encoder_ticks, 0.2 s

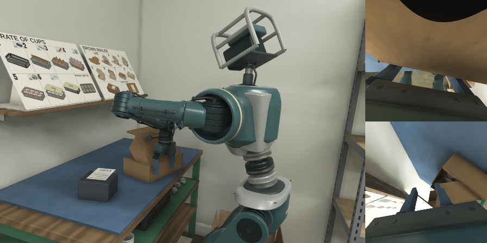R joints 92 61 -108 99 -35 29 52, 533 -169 193, 37 79 -49, -63 -18 -76, 45. L joints 93 20 -113 108 -94 69 88, 371 40 64, -1 0 -100, -1 -100 0, 110. Torso joints 361. Base. Camera -321 973 518, 53 -82 -19, -83 -55 6
3099,2747,823,3170,1654,2380,2639,45,3105,2274,764,3282,979,2829,3054,110,361,0,0,2048

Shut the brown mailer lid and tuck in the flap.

3321,2720,613,3257,1444,2313,2985,54,3105,2273,765,3279,981,2829,3051,110,361,0,0,2048
